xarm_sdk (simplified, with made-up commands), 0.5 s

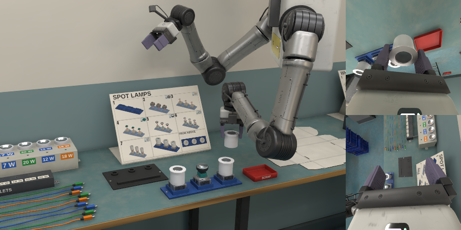R 555 8 493, 63 50 -60, 56 -82 -10, 94. L 236 43 156, -1 0 -100, -100 4 1, 58. Base. Camera 323 1626 746, 9 -95 -31, -100 -10 1
right.set_servo_cartesian([554.6, 7.5, 492.8, -170.6, -52.5, 26.7])
right.set_gripper_position(850)
left.set_servo_cartesian([236.1, 43.3, 156.2, 179.7, -0.2, -92.2])
left.set_gripper_position(528)
base.move(0.0, 0.0, 0.0)

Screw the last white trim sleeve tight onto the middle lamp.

right.set_servo_cartesian([554.7, 7.4, 492.8, -170.7, -52.5, 26.7])
left.set_servo_cartesian([304.1, 143.4, 156.5, 179.8, 0.2, -70.9])
left.set_gripper_position(476)
